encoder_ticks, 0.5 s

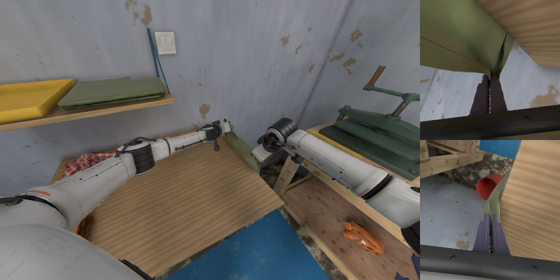R joints 77 4 -79 63 -125 71 1, 649 32 935, 45 13 -88, -78 53 -32, 3. L joints 64 24 -73 46 1 -19 -78, 839 258 947, 95 -3 -32, -13 87 -47, 4. Torso joints 400. Base. Head 26 37. Camera 149 38 1382, 72 35 -61, 44 -90 0
2922,2095,1144,2764,624,2861,2055,3,2777,2320,1217,2566,2064,1831,1166,4,400,0,0,2048,2342,2472

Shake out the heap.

2895,2065,1149,2801,661,2910,2115,3,2709,2464,1243,2777,2122,1761,1214,5,400,0,0,2048,2342,2472
